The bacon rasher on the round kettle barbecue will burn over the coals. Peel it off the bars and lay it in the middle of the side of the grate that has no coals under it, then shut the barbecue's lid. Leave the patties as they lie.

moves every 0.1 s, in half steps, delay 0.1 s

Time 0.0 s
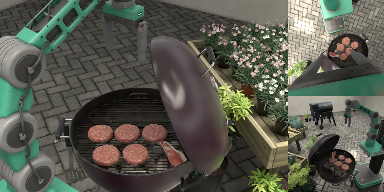C535 R485633493500600500419500558110e428604431

hold
R503514505500496500500
R505534512500488500500
R505560522500480500500
R503582530500474500495
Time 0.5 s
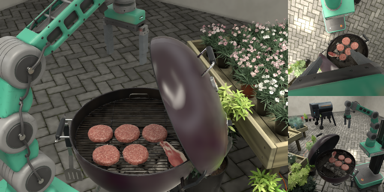C535 R486638494500600500415500553110e428604431

R500596533500472500500
R494600534500472500494
R490606533502472500500
R488604534502472499495
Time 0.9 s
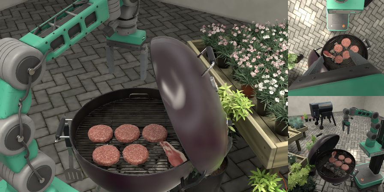C535 R485659502500600499406500534099e428605431

R484602531502472499500
R482606533500474500494
R484604531500474500500
R486606532499472498494
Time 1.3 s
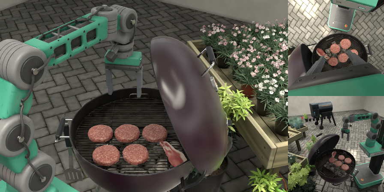C535 R482682508500600499401500515088e428606433

R488606532497472495500
R491604531495472495494
R495606530493472494500
R503604531491470494493
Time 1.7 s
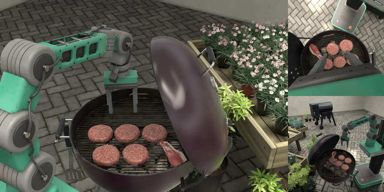C535 R480705515503600495400503493076e431610441

R511602531487468493500
R520604529487468493497
R534598531487468493500
R549590528485466492500
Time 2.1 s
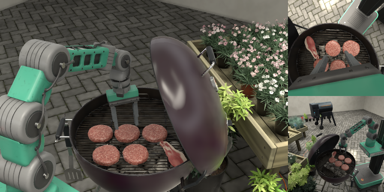C535 R483727521509599487405505470066e436617455

R567578528483466492500
R583564524485468494500
R590550519485470494500
R591534515487476495500
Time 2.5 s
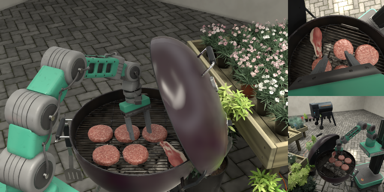C535 R498743527516596478415502447066e444631472

R578520510491482496500
R560510506495486497500
R536502504497492497500
hold
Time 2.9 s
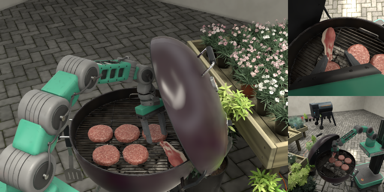C535 R512747529521594474423500437066e450642481

hold
hold
R504502501
R516514502
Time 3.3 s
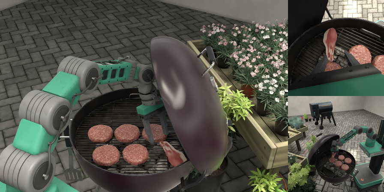C535 R513747529522594474423500436066e451644482

R531526501500502500497
R539536501500504500500
R538540503
R524538502500502500500
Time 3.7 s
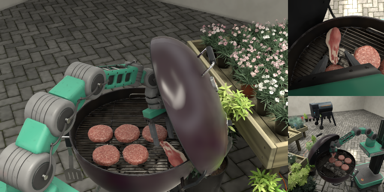C535 R520753529521594473422500438064e455650484

R512530501
R504526501
R500522500
R500512500
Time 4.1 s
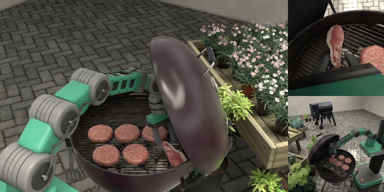C535 R522760530521594473421499439063e457656485

R500504500
hold
hold
hold
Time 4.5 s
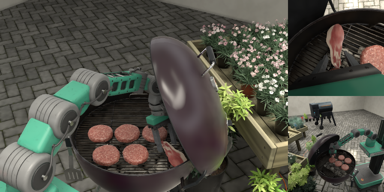C535 R522760530521594473421500438063e457657485

R500502500500500500460
R500502500500500500460
R500502500500500500460
hold
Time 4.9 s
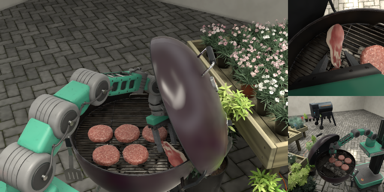C535 R522760530521594473421500438063e457656485

hold
R500502500500500500460
R500502500500500500460
R500502500500500500462
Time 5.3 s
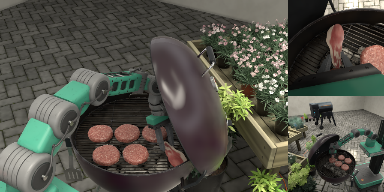C535 R522760530521594473421500438033e457656485

hold
hold
hold
hold
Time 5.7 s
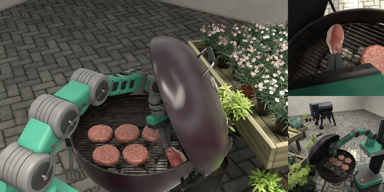C535 R522760530521594473421500438002e457656485

hold
hold
R498498500
R494484499500496498500
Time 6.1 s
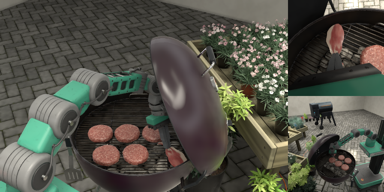C535 R522760530521594473421500438000e457656485

R490466500501492496500
R486454499501490496500
R482448498499488496500
R473436494500484492500
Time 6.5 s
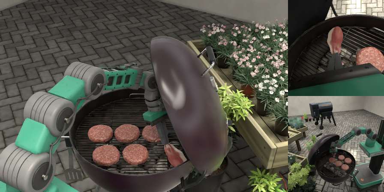C535 R520753529525594475425502434000e455650483

R464426487502478490500
R461422484500474490500
R461420484501474488500
R461424484501476488500
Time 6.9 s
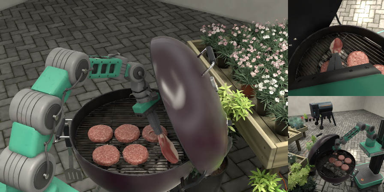C535 R512737527536591482438509422000e446633475

R462426485500478490500
R470442489499482494500
R477458493499486496500
R489478495
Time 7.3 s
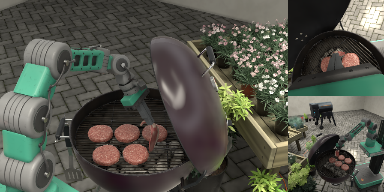C535 R505723524545589489452514413000e436620464

hold
R501500502500500500500
hold
hold
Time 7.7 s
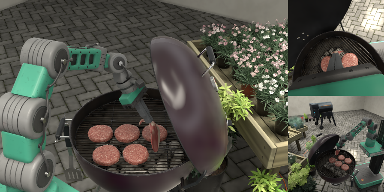C535 R504721524546588490454514413000e435619462

hold
hold
hold
hold
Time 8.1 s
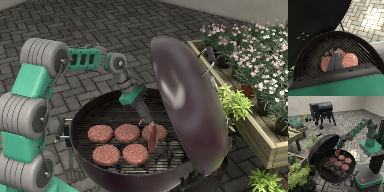C535 R504721524546588490454514413000e435619462

hold
hold
hold
hold
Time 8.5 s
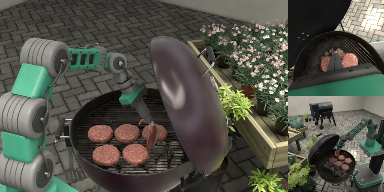C535 R504721524546588490454514413000e435619462

hold
hold
hold
hold
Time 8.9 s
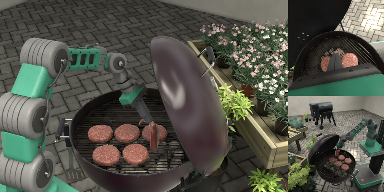C535 R504721524546588490454514413000e435619462

hold
hold
hold
hold
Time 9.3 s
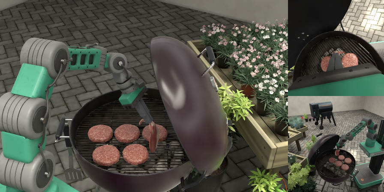C535 R504721524546588490454514413000e435619462

hold
hold
hold
hold
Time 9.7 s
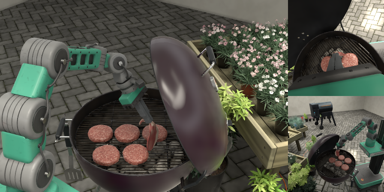C535 R504721524546588490454514413000e435619462

hold
hold
hold
hold
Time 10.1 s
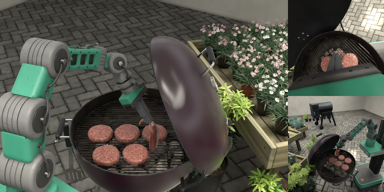C535 R504721524546588490454514413000e435619462

hold
hold
hold
hold
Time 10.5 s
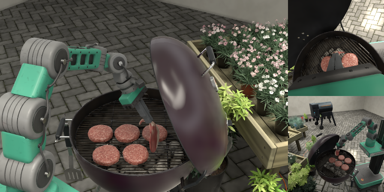C535 R504721524546588490454514413000e435619462

hold
hold
hold
hold
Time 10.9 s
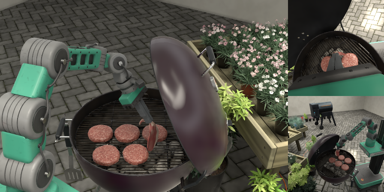C535 R504721524546588490454514413000e435619462

hold
hold
hold
hold
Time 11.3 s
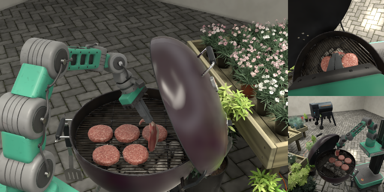C535 R504721524546588490454514413000e435619462

hold
hold
hold
hold
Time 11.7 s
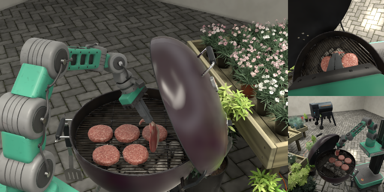C535 R504721524546588490454514413000e435619462

R501500521500496498500
R505500548501490496500
R507502574503486495500
R509502593504482493500
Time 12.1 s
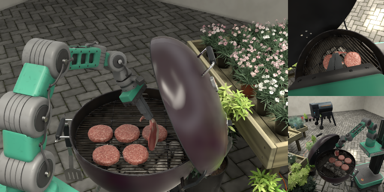C535 R504721531548588493458515411000e435620464

R510500605504480491500
R510500613506478491500
R512500614506478491500
R512500614506478491500
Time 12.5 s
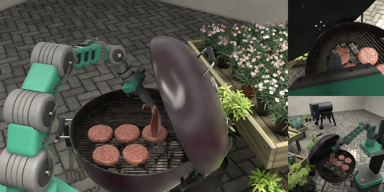C535 R506721553553585503472520406000e436628475

R512502616506476491500
R512502616508476492500
R508506613508478492500
R503514610506480491500
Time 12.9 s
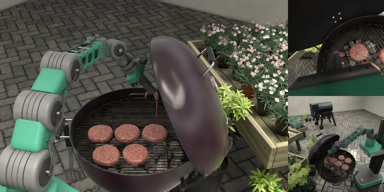C535 R509722578556582515489525404000e437641487

R487538579504484493500
R473560543503490495500
R457562517
R443560505
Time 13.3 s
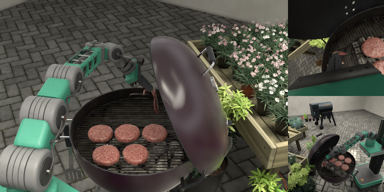C535 R504731592557579521499527404000e436657496

R437548504
R434544501502500500500
R432544500
R432544500
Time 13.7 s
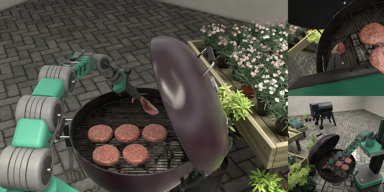C535 R491742592558579522499528404000e430658496

R438544502
R444544501
R467544498
R492538500500500500540
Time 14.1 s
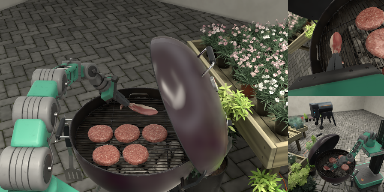C535 R478752592558579522499528404000e423662497

R504524501500500500540
R504506501500500500540
R500500498500498500540
R500498500500498500540
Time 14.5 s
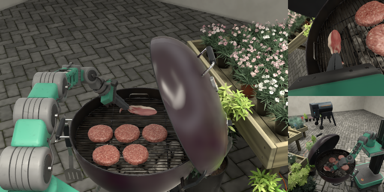C535 R478756592558579522499528404002e423665498

R500498500500500500540
R500500500500500500534
hold
hold
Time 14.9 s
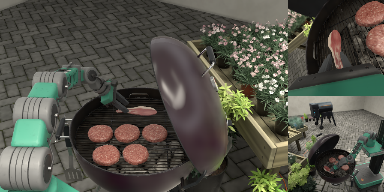C535 R478756592558578522500528404038e423665498

hold
hold
hold
R500482500501502502500
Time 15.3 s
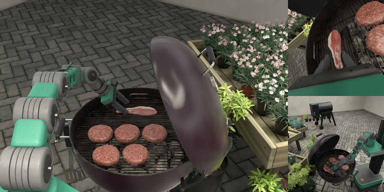C535 R478756592558578522500528404050e423665498

R498462500503502503500
R498436500507504504500
R498420500509506506500
R500402498511506507500
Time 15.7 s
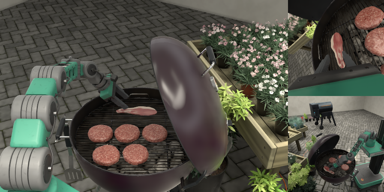C535 R478746592556579524497532405050e423658496

R501394494511508507500
R502388492512508509500
R504392491512508509500
R507390487512510509500e507444461
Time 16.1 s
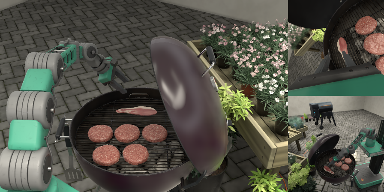C535 R478723591553580529490540409050e424643489

R510390486514510510500
R512392484514508511500
R515390481514508511500
R518394477514510511500
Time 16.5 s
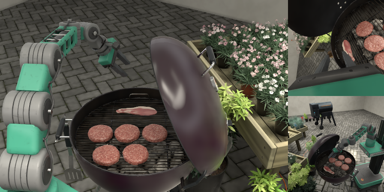C535 R480699588549580534481548414050e426630480

R521396474516512512500
R526396469516512512500
R531398466515510514500
R535406465517510516500
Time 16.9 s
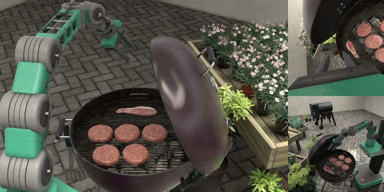C535 R485677582545580540470556423050e428620469

R540408462519512517500
R543410457519514517500
R548416454517514516500
R555424449515516516500
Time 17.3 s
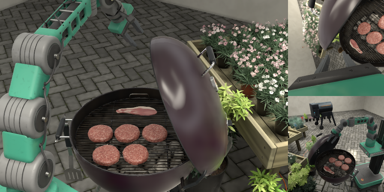C535 R494657573540579547456561434050e431613458

R562430447515518516500
R569440442513520515500
R578450440513520515500
R586464442511522515500
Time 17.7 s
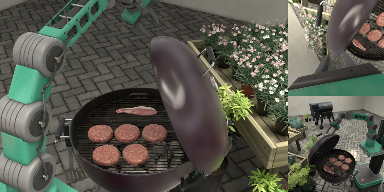C535 R506644563537578549442561446050e435610451

R591478444511524515500
R596496449512526517500
R599512456512526517500
R599532466513526515500
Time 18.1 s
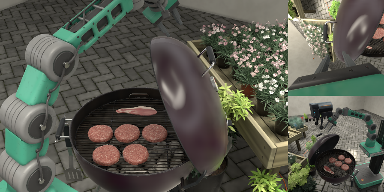C535 R528639550537579550425557466050e443611449

R595548479513526515500
R590560495513526515500
R585570508511524515500
R573576519511522513500
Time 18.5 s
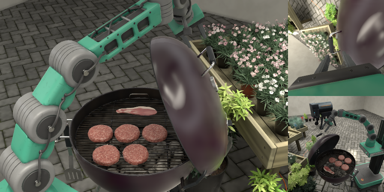C535 R548650547537579549414549486050e455617451

R563574527510518511500
R545562529509514506500
R534552531505508503500
R523540526502504500500
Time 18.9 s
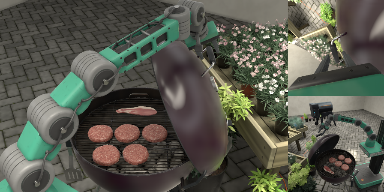C535 R560665552537579550409542500050e466628458

R516532520
R507518512
hold
hold
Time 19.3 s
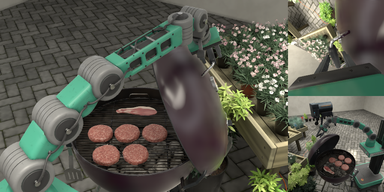C535 R563671556537579550409542501050e470634461

hold
R500500500500500500460
R500500500500500500460
R500498500500500500460
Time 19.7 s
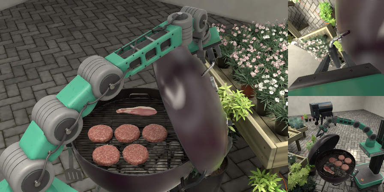C535 R563671556537578550409542501050e470634461

hold
R500500500500500500460
hold
hold
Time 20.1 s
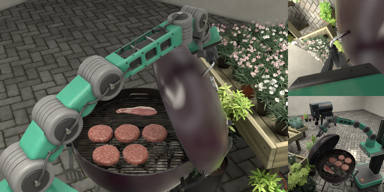C535 R563670556537578550410543501022e470634461

hold
R487498501
R469494501500498500500
R442490503501500496500
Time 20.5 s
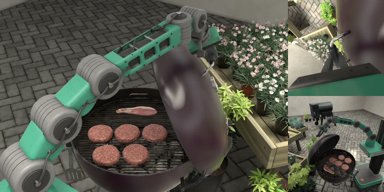C535 R563670556539578550410544501022e469632461

R413486502499500494500
R397488502499500496500
R388492502499500496500
R384498503499498496500
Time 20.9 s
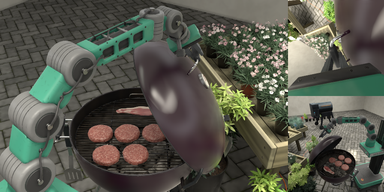C535 R546667556547573550416554501023e453619455

R387504502500498498500
R390512503500500498500
R392518503499500496500
R390524503499498496500
